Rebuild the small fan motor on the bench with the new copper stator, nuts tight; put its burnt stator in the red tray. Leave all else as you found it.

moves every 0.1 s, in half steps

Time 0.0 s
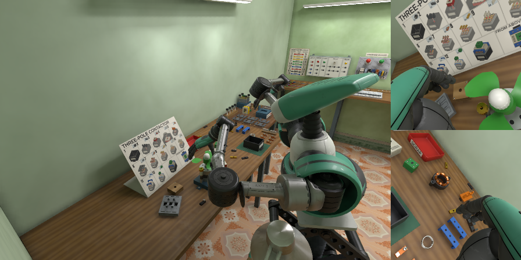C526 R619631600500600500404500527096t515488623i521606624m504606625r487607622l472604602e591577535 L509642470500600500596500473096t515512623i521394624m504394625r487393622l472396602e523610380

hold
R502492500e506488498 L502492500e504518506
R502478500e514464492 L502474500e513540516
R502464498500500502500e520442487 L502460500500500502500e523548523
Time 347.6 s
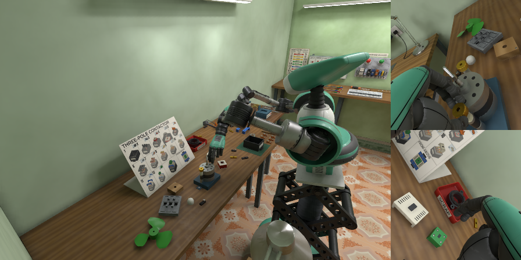C526 R555639562500600500401500512088t515495625i524598625m507598626r490540566l479539559e650625592 L522663494488598485541518589017t515470624i524438626m506437625r490460560l479461555e546580452

L500500498488596486500l500500498e490478454
L500500498488596486500t501488496m500505498r500499497l500499498
L500500498488596486500t501486496i499508498m500506498l500499498
L500500498488596486500
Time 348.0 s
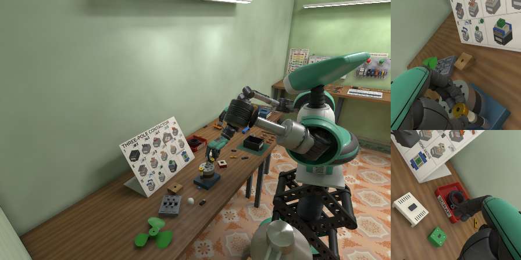C526 R555639562500600500401500512088t515495625i524598625m507598626r490540566l479539559e650625592 L523663494488598485590517540017t516469624i524438626m506437625r490459557l479460552e544574442

L500500498488596486500t500486496r499499499l500499499e489494416
L500500500488596486500l500499499e484514398
L498500500488596486500e486532386
L500500500487596484500r500499499l500499499e494538384
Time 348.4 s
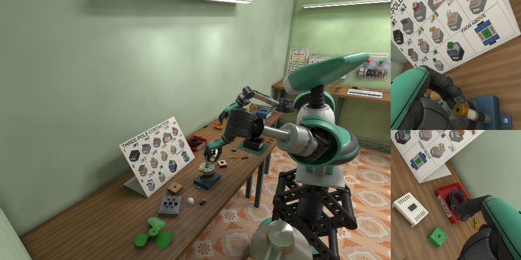C526 R555639562499600500401500512088t515495625i524598625m507598626r490540566l479539559e650625592 L523663494488598485596508472016t515469624i524439626m506437625r490458557l478459551e542576422

L500498498487594484500e502540390
L500498500492572490500
L500498498498536496500
hold
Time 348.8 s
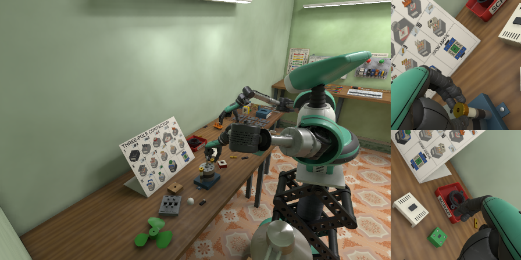C526 R555638562499600500401500512088t515495625i524598625m507598626r490540566l479539559e651624592 L523663494487598485576501436016t516469624i525439626m506437625r490458556l478458551e543581406

hold
L498500500498504498500
L500500500494534492500t500479493i497512496m500509496l501501501e505510472
L500500500490568488500t501471488i497515494m500513494
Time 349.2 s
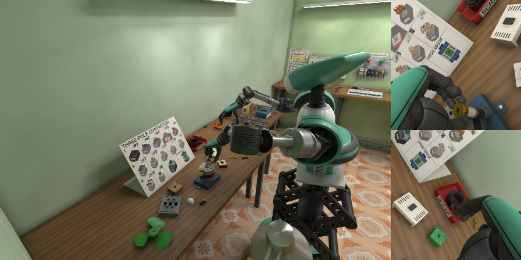C526 R555638562499600500401499512088t515495625i524598625m507598626r490540566l479539559e651625592 L523663494487598485570498429016t516469624i524439626m506438625r490458556l478458551e543582404

L500500498490584486500i497516494
L500498498490584486500t502471488r500499500
L500498500490582486500l500499500
L500498500490580488500t501470487e492530500
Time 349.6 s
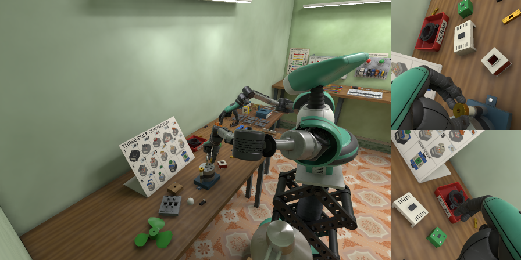C526 R555638562499600500401500512088t515495625i524598625m507598626r490540566l479539559e650625592 L522663494487598485518487402016t517469624i524440625m507438624r490457556l478459551e544583399

Re502496500 L502498500490582486500
L502498498490586486500
L502498500492572488500
L502498500494540494500
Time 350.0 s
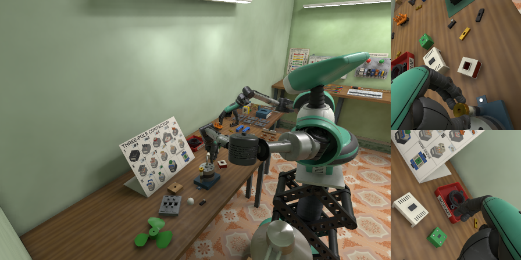C526 R555639562500600500401500512088t515495625i524598625m507598626r490540566l479539559e650625592 L522663494488598486463482409016t519470625i524439625m506439624r490457556l478458551e542590403

Lt497469487m499511496
L502498500498502500500
hold
L502498500496512498500
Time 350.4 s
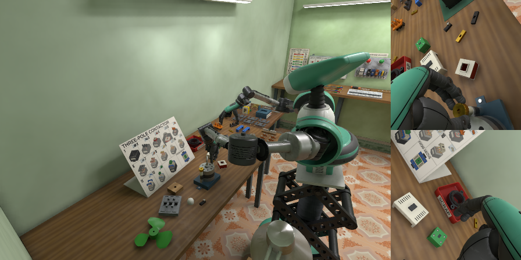C526 R555639562500600500401500512088t515495625i524598625m507598626r490540566l479539559e650625592 L522663494488598486457482412015t518470625i524440625m505439624r490457556l478458551e541591404

L502498500494534496500
L502498500492552494500
L500498500492558492500t496470487m500510496
L500498500492546492500
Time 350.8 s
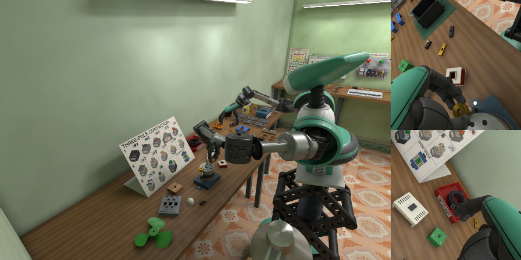C526 R555639562500600500401500512088t515495625i524598625m507598626r490540566l479539559e650625592 L522663494488598486429482432015t518470625i524440625m505439624r490457556l478458551e539593411

hold
hold
L502498500498502502500
Lt494470487
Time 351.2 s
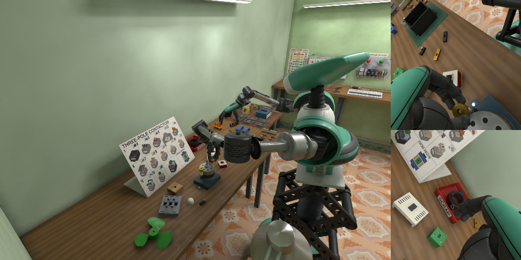C526 R555639562500600500401500512088t515495625i524598625m507598626r490540566l479539559e650625592 L523663494488598486425482437015t518470625i524440625m505439624r490457556l478458551e539594413

hold
L500498500496512498500
L500498500494534496500e495498536
L500498500492552494500
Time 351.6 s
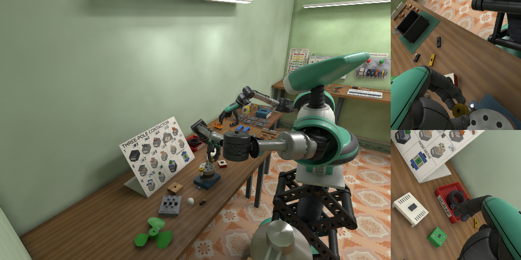C526 R555639562500600500401500512088t515495625i524598625m507598626r490540566l479539559e650625592 L523663494488598486416482449015t518470625i524440625m505439624r490457556l478458551e538594416

L500498502490558492500
L500498502492546494500t493470487m501509497
L500496502496524498500
hold
